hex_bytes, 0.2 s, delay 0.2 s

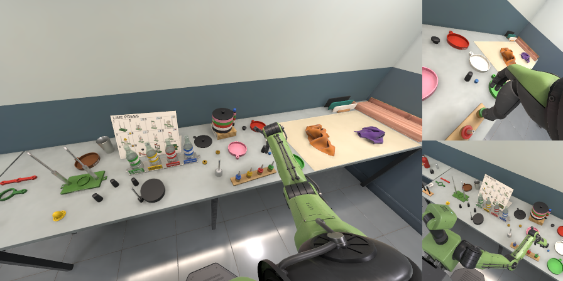R 343 595 560, 0 100 0, 77 0 64, 55, tips 15 11 124, 23 82 125, 6 82 125, -10 40 66. Base. Camera 783, 0 69 73, 100 0 0

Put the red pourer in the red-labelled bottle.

7E97B68508008008006B3800800800800800800800800800800800800800800800
